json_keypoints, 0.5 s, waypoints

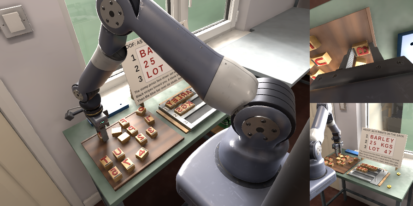R 536 213 31, 0 0 -100, 100 0 0, 45. Base. Camera -56 364 621, 63 -46 -63, -64 -77 -8
{"arm": {"points": [536.6, 213.2, 151.0, 504.0, 213.5, 31.0, 568.9, 213.3, 31.0]}, "base": [0.0, 0.0, 0.000]}

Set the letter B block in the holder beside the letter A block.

{"arm": {"points": [536.2, 213.1, 158.1, 511.6, 213.4, 38.1, 560.5, 213.3, 38.1]}, "base": [0.0, -0.1, 0.000]}
